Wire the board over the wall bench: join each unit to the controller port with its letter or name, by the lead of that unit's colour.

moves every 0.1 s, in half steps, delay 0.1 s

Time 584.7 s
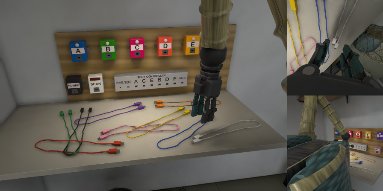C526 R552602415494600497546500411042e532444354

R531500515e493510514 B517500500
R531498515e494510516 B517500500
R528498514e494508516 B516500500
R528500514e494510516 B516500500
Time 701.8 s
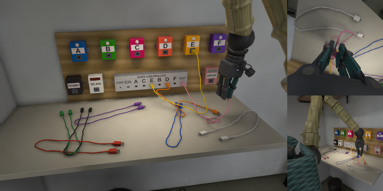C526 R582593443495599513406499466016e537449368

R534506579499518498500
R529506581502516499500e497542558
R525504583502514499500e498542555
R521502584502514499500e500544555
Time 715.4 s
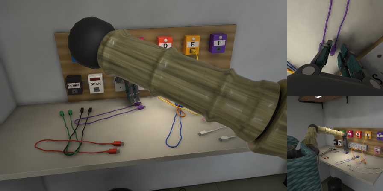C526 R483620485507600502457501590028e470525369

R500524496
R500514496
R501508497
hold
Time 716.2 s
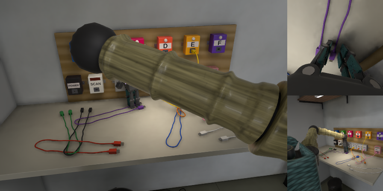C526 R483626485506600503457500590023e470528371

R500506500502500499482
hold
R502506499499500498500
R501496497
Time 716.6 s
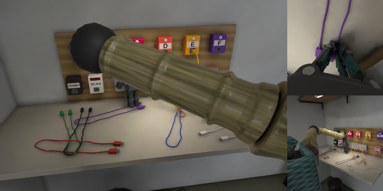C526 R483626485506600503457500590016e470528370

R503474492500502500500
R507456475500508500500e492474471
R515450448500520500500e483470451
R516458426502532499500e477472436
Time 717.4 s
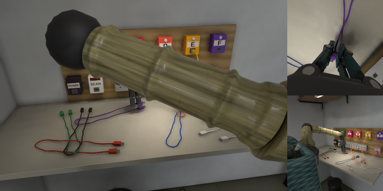C526 R487615466507600502485499599016e464519352

R524496415497540499500e483492435
R527494412497540499500e485492435
R530490413500540500500e487492436
R534496413500540500500e487494436
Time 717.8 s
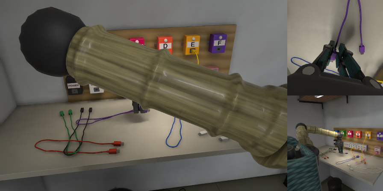C526 R494614446507600499518499598016e460517334

R539510405497540499500e487500436
R539528413497534499500e489508448
R526544443499522498500e491520474
R514552472499512498500e491528495
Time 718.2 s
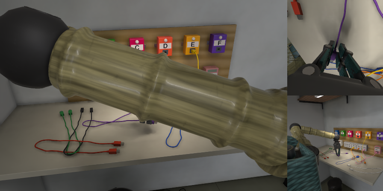C526 R501616429506600498542499591016e458517324

R504550489e494526507
R501536497e498516510
Re498510505
hold
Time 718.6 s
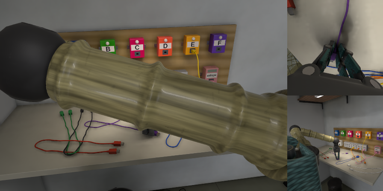C526 R502626425507600497546500589016e457521324

hold
hold
R500500500500500500500
hold
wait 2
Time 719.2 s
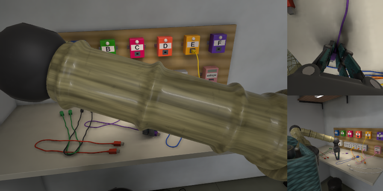C526 R503626425506600497547500589016e457522324

R500500500500500500526
hold
hold
hold
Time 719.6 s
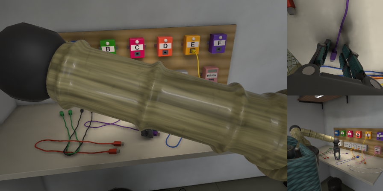C526 R503626425506600497546500589042e457522324

R500494500
R500476500
R494456502500494500500
R478442514500478500500e506474489
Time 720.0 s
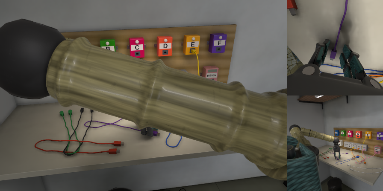C526 R502623426506600497546500589042e457520324

R459444526499460498500e505478491
R439462541498442496500e505484502
R428478551499430498500e506488513
R425484552499424498500e505490517
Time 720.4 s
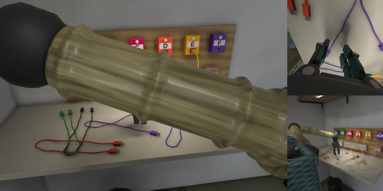C526 R490613434509600499506500600042e459515324

R424484550501424497500e507490521
R424484550502424499500e507490521
R424484550502424499500e508488525
R425484552502424499500e510486528
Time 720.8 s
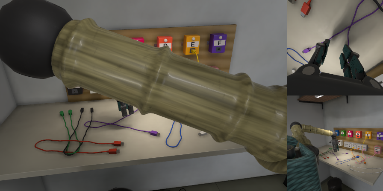C526 R473609445510599505450501587042e460513329

R423484553502424499500e512486532
R422482551503424501500e513486536
R424484550503424501500e515486539
R424484550503424501500e517484545
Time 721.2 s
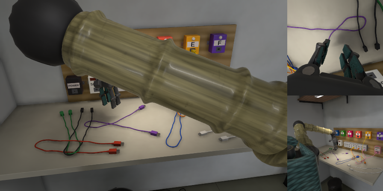C526 R458606455507599510414501552042e462511334

R424484550503426501500e519486549
R427484549503428501500e520490550
R434486544503434501500e519494549
R449488533503450503500e515494539
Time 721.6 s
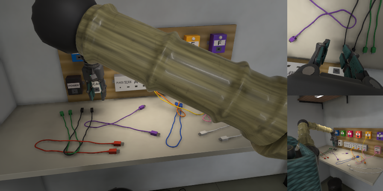C526 R440603467501599513400501493042e467509348

R467492521502468504500
R486496508501484502500
hold
hold
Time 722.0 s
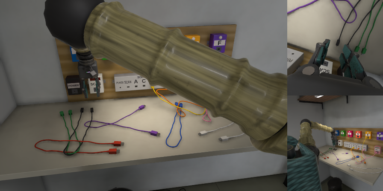C526 R436602470498599513402501478042e468508352

hold
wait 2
R500494496
R499492494
R501490493
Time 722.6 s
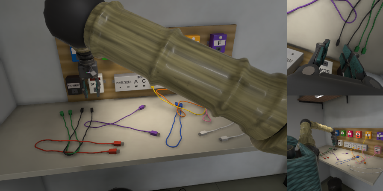C526 R436602470497599513402500478042e468508351

R502494495
R501496497
hold
hold
R497516497500500500485
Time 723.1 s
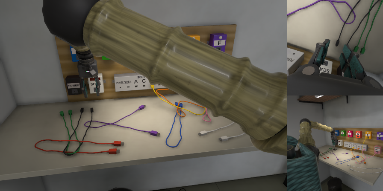C526 R436601469497599513402500478042e468507350

R494536496
R490558498e488534503
R488568497e485542506
R488568497e488540507
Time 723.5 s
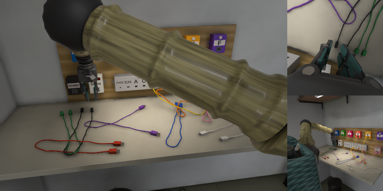C526 R434610469498599513402500478027e466513352

R490560498e492534508
R497550497e494528507
R499540498e495522504
R499526498
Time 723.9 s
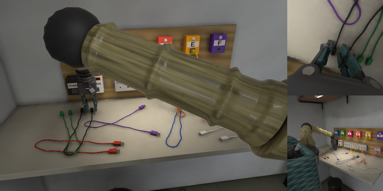C526 R433622468498599513402501478027e465519353

R501514497
R501504497
R502500499
hold
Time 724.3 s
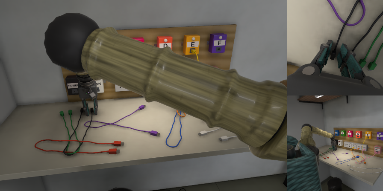C526 R432626468497599513402500478027e464521354

hold
R500500500500500500490
R500500500500500500490
R500500500502500499475
hold
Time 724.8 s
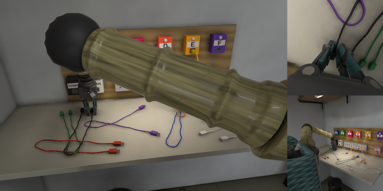C526 R432626468497599513402500478017e464521354

hold
hold
R502486499
R502464499
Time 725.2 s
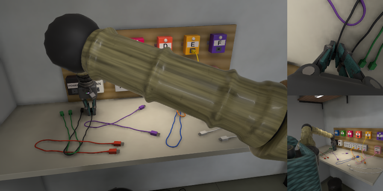C526 R432626468498599514402501478013e464521354

R501436497
R500416496e509460485
R503408497e509460485
R506408499e512456488
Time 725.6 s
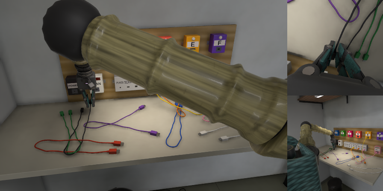C526 R433612468497599514402500478013e466514352

R532424508500504500500e515456495
R574450520500506500500e520458507
R606476528498508501500e525462518
R618492532500508500500e526466526
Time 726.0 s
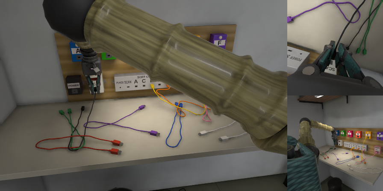C526 R443598471497599514402500481013e469505350

R612506532500508500500e524478531
R599518533499508498500
R573530532501506497500
R535540526
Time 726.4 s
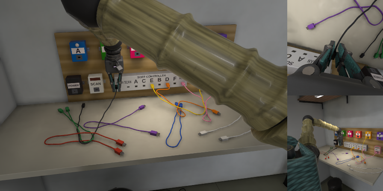C526 R466600479498599514401500487013e475499358

R508532518
R498514510
R500500504
hold
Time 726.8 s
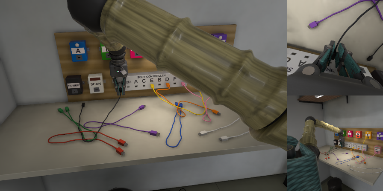C526 R468606483499599514401501488013e476502363

R500496500
hold
hold
hold
hold
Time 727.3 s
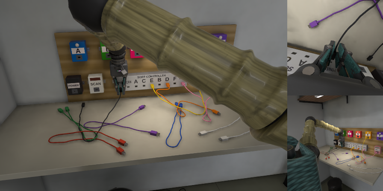C526 R468606483499599514401500488013e476502363

hold
R499498498
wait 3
R498498501
R498498505
R499500507
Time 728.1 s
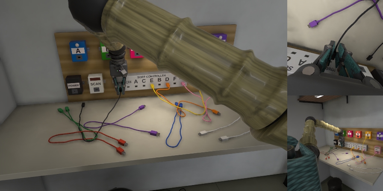C526 R468606483499599514401500488013e476503363

R499500507
R499500507
R501500508
R501498508e500508509
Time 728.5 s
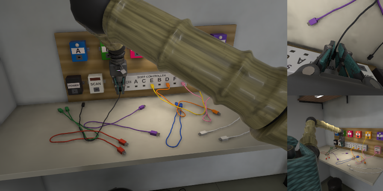C526 R467606485499599514401500488013e476504365

R500498509e500510509
R498498510e502506510
R498498512e502506510
R498498516e502506510
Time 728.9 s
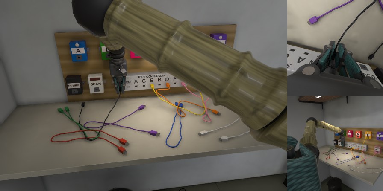C526 R467606486499599513401501488013e477505367

R497498519e502506510
R496498521e502506510
R497500523e504504509
R496500521e504504509
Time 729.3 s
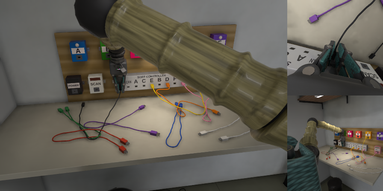C526 R467606488499599512401501488013e477506369

R498500501503500501500e498496496
Re496494491
hold
R501500502
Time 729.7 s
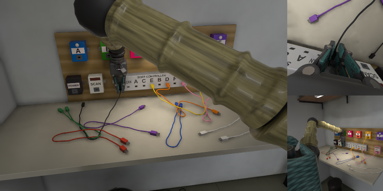C526 R467606488499599512401501488013e477506368

hold
hold
R501498502503500501500
R500498500
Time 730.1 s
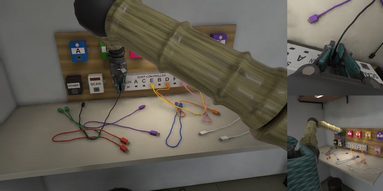C526 R467606488499599513401500488013e477506368

hold
hold
hold
R500498500503498501529
hold
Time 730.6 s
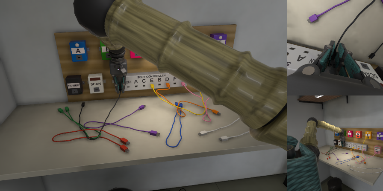C526 R467606488499599513401500488013e477505368

R500498500500500500500
hold
R501498497
hold
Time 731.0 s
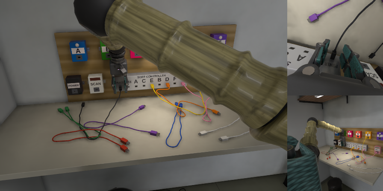C526 R467606488498599513401500488042e477505368

R501486493
R502470488
R503452481
R503440477e502466469
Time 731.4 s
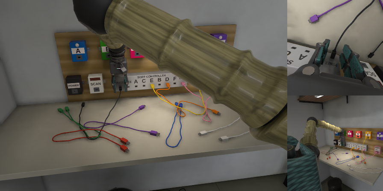C526 R467603487498599514401500487042e477503366

R493440475e496474467
R472448475500502500500
R442472482500506500500
R410504489500510500500
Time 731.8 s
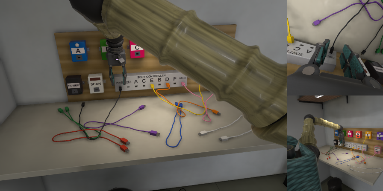C526 R465591482498599514401500488042e477497360

R388526494500512500500e467562495
R383534496500512500500e467572499
R385532495501512502500e475568507
R391528495501512502500e481564512
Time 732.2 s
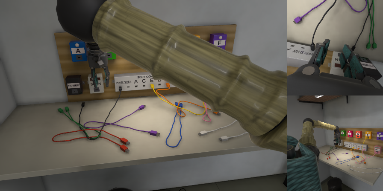C526 R440596480500599514400500497042e469512359

R406522495501508502500e487556514
R430518495501506502500
R460510498
R487502499501502502500
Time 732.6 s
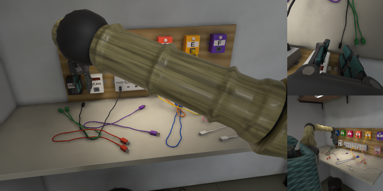C526 R422601479501599514400500504042e467522362

hold
hold
R499498498
hold
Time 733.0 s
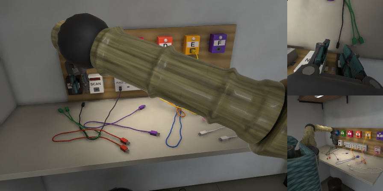C526 R421601479500599514400500504042e467522362

hold
R496514502502496499484
R491534504503492501500
R488556507503490501500
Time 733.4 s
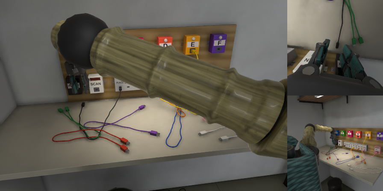C526 R420602479500599515400500503042e467522362

R484566509503488501500e496542515
R485566506502488499500e495548513
R489558505502492499500e498540510
R494548502503496501500e497530508
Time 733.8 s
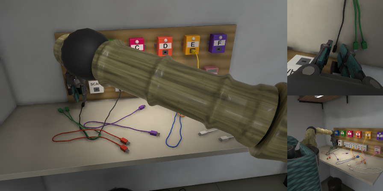C526 R417616481499599516400500495026e467531365

R500540500501498502500e498522505
R499526498
R499514498
hold
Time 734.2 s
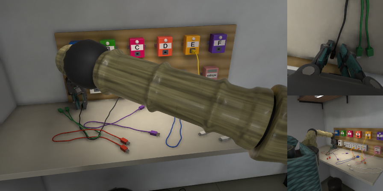C526 R416625482499599517400500493026e466536366

hold
R501498497500500500474
hold
hold
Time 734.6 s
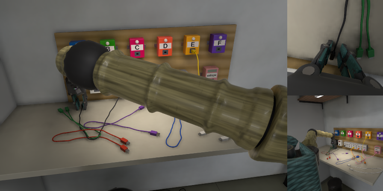C526 R416626482499599517400500493014e466537366

hold
R500494500
R500476500
R502452499
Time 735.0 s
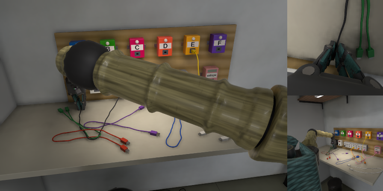C526 R416626482499599516400500493013e466536366

R501428497
R502414495e504460489
R500410496e505460491
R497418497502498499500e506462493
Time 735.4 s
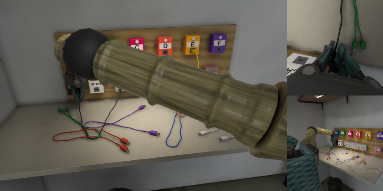C526 R416612481498599516400499492014e467529365

R476440491503494501500e502478495
R459482485502490499500
R463520496
R485538511
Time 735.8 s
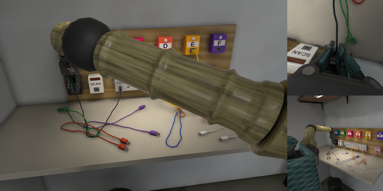C526 R410601479498599517401500488013e468527365

R499524513
R502502510
hold
R500500509
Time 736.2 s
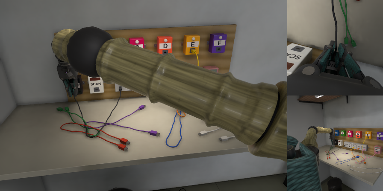C526 R409606481498599515401500487013e469529369

hold
hold
hold
hold
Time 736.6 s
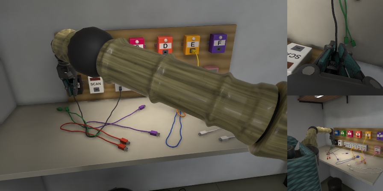C526 R409606481498599515401500487013e469530369

R507504491
R511510476
R515528469
R521544478498500501500e486512478
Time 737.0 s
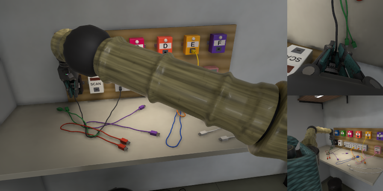C526 R411607479498599516401500488013e467527364

R520558487496498500500e492522491
R518560492
R514550492
R509536490
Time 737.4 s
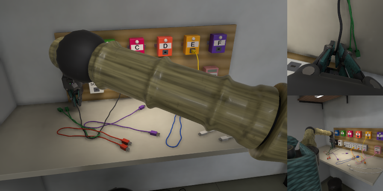C526 R415619476498599515401500487013e465530361

R507528491
R503532492
R501528497495502498500
R501522502
